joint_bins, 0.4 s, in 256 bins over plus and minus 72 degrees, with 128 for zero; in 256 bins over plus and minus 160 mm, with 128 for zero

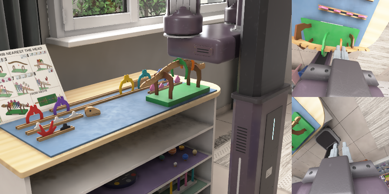R joints 71 -8 50 111 0 27 -43, 145 -440 1008, 0 0 -100, -47 -88 0, 16. L joints -52 48 17 76 0 39 52, 349 -188 937, 0 0 -100, 0 -100 0, 5. Torso joints 783. Base. Camera -695 1147 1280, 66 -68 -31, -72 -69 -2

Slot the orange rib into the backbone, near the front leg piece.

128 128 128 128 128 128 128 45 128 130 129 127 128 126 128 0 128 128 128 128
